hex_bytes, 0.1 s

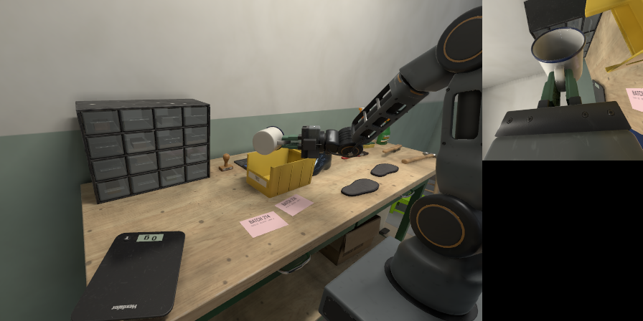R 158 206 693, -94 13 31, 11 99 -8, 13. Camera 1317, 2 38 93, 100 -5 0

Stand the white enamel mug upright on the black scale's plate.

7417D584D8367B2731FD0
